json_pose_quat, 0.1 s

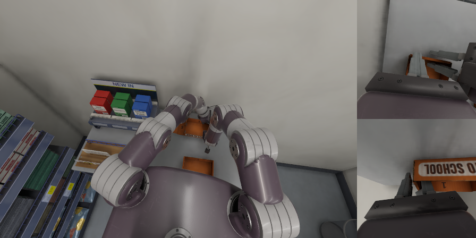R 504 -94 23, 60 -7 -79, -6 99 -13, 26. L 558 -84 54, 4 -48 -88, -100 -5 -2, 0. Base. Camera 5 15 930, 52 11 -85, 21 -98 0
{"right": {"position": [0.504, -0.094, 0.023], "rotation": [0.315, -0.048, 0.946, -0.055], "gripper": 0.026}, "left": {"position": [0.558, -0.084, 0.054], "rotation": [0.164, 0.698, -0.671, 0.188], "gripper": 0.000}, "base": [0.000, 0.000, 0.000]}

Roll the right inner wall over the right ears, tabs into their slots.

{"right": {"position": [0.505, -0.094, 0.026], "rotation": [0.315, -0.048, 0.946, -0.054]}, "left": {"position": [0.556, -0.083, 0.049], "rotation": [0.159, 0.701, -0.671, 0.181]}}
